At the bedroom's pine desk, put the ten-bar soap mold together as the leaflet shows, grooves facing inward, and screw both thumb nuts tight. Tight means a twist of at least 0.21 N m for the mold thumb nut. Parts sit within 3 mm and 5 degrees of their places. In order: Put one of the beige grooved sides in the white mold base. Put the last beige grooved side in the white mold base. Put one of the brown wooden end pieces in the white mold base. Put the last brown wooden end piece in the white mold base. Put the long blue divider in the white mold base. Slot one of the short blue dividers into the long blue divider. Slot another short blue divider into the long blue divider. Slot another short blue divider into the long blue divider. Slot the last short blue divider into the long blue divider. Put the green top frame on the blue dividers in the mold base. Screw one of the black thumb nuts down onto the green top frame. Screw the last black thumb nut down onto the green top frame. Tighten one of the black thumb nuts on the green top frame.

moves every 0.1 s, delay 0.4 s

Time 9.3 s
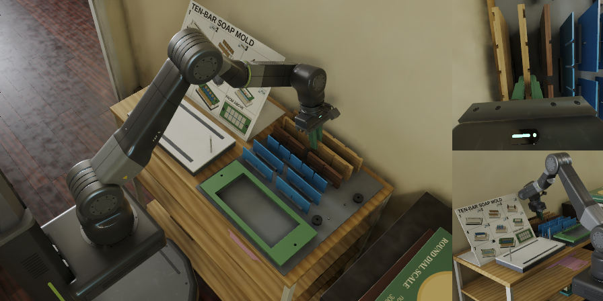C552 R567763464520595476425500434012e479663449

R498475499
R494465498
R489462496
R479463491
R468468487
R461476487499499501500
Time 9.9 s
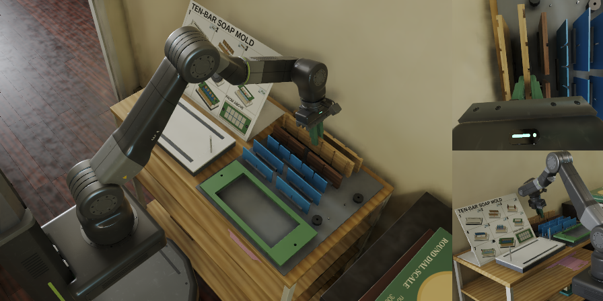C552 R566754464520595476425499434012e476659447

R458484490
R454491498499500502500
R450496507499500502500
R450500515499499502500
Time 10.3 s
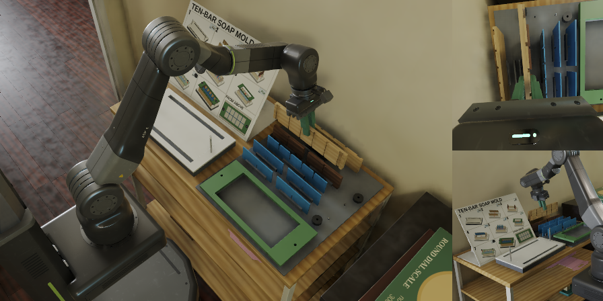C552 R553741459520595476426499433012e463648441

R451502520499499502500
R453504523
R454505525499500501500
R455506527499499502500
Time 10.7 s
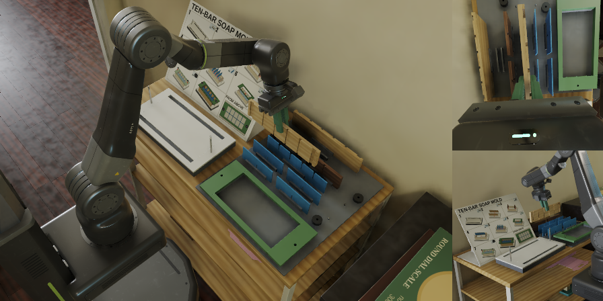C552 R532739462519595475426497432012e449640438

R456507528
R457508528500499502500
R458508529
R457508529499500502500
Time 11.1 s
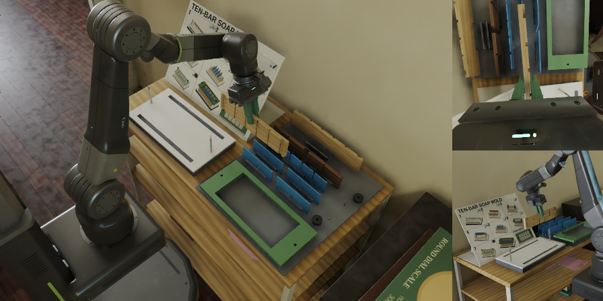C552 R512741472517595473427494432012e440638440

R457508529
R458510529500499501500
R460512528500499502500
R465513524
